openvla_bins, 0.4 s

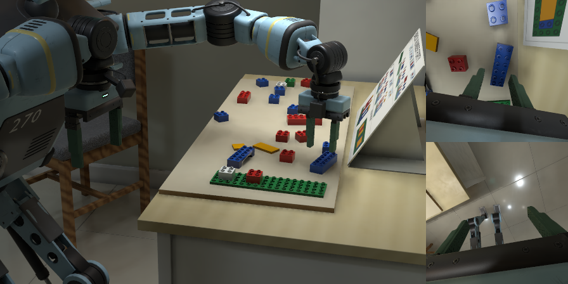R -211 13 1245, 0 93 36, -44 32 -84, 110. L 256 5 1608, 0 93 36, 84 20 -51, 46. Base. Camera 1436, 0 -93 -36

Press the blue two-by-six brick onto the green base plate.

128 128 128 128 128 128 255 134 134 132 128 119 126 107 128 128 128
